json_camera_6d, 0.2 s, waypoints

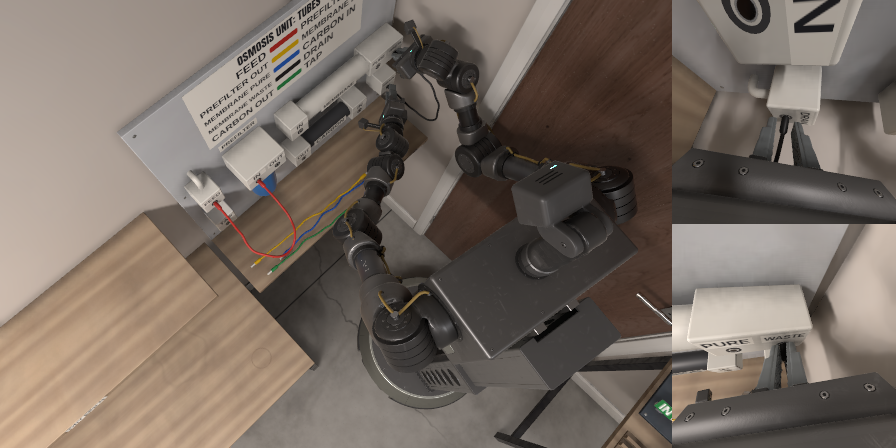R 172 -468 1311, -35 -38 86, 69 -72 -4, 9. L 169 -408 1467, 4 -86 50, 22 -48 -85, 22. Base. Camera 2321, 1 -31 -95
{"right": {"position": [0.172, -0.468, 1.311], "rotation": [-0.631, -0.584, -0.511, 0.694, -0.719, -0.036], "gripper": 0.009}, "left": {"position": [0.169, -0.408, 1.467], "rotation": [-0.975, -0.141, -0.172, 0.219, -0.484, -0.847], "gripper": 0.022}, "base": [0.000, 0.000, 0.000]}

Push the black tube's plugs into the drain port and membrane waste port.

{"right": {"position": [0.173, -0.466, 1.312], "rotation": [-0.631, -0.585, -0.510, 0.694, -0.719, -0.035], "gripper": 0.022}, "left": {"position": [0.169, -0.407, 1.467], "rotation": [-0.975, -0.141, -0.172, 0.220, -0.484, -0.847], "gripper": 0.022}, "base": [0.000, 0.000, 0.000]}
